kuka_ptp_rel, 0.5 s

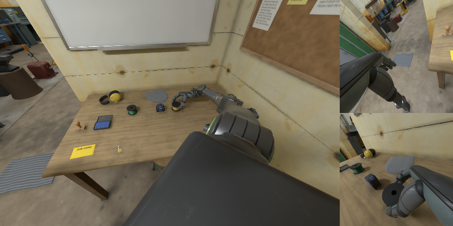R joints 4 64 47 125 -55 -25, 523 -769 786, 28 63 -73, 91 -41 0, 78, tips 18 7 148, 29 102 149, 8 103 149, -12 50 70, -26 49 63. L joints 45 20 103 17 -109 16, 729 265 986, 0 0 -100, -100 0 0, 114, tips 18 13 147, 25 -124 148, 5 -125 149, -15 -125 145, -33 -123 122. Torso joints 691. Camera 104 -71 1426, 42 -60 -68, -82 -58 0

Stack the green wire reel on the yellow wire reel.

R: PTP_REL {A1 5.51, A2 1.56, A3 13.05, A4 -16.92, A5 1.14, A6 15.04}
R: GRIP(113.8)
R: SET_thumb({thumb_x 0.3, thumb_y -15.7, thumb_z -0.9})
R: SET_index({index_x 0.1, index_y 16.4, index_z 0.2})
R: SET_middle({middle_x 0.1, middle_y 16.5, middle_z 0.1})
R: SET_ring({ring_x 0.1, ring_y -0.2, ring_z 6.5})
R: SET_little({little_x 0.5, little_y -1.1, little_z 5.0})
L: PTP_REL {A1 0.05, A2 -0.06, A3 -0.11, A4 -0.06, A5 0.03, A6 -0.05}
